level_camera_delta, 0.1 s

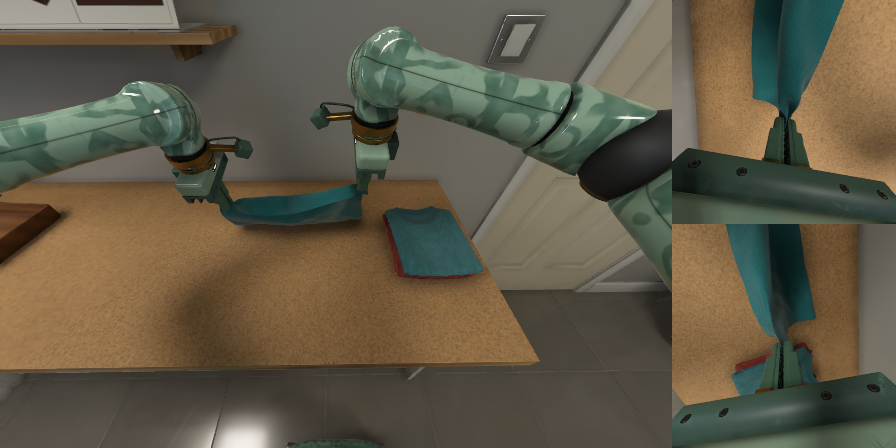R 54 271 380, -2 97 23, 0 -23 97, 2. L -243 322 378, 0 97 23, 1 23 -97, 3. Base. Head 0 46. Camera 1266, 0 72 70, 100 0 0

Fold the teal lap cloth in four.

R500523477496500500501 L500522478494501500501 B500500500
